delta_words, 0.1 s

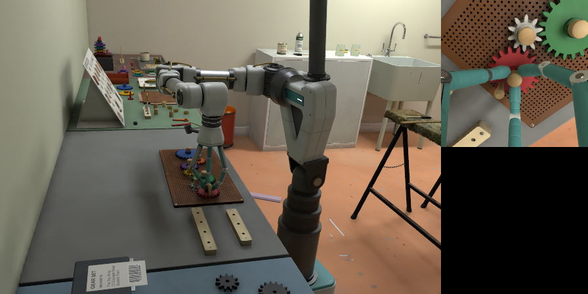R -5 586 1129, 0 100 0, 86 0 51, 15, tips 0 -13 198, 11 5 199, -14 9 199. Base. Camera 625, 2 37 93, 100 -6 0

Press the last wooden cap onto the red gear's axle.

R right 1 up 8 near 1 tipaway 0 open 2t500499500i500501499m499501499 B500500500
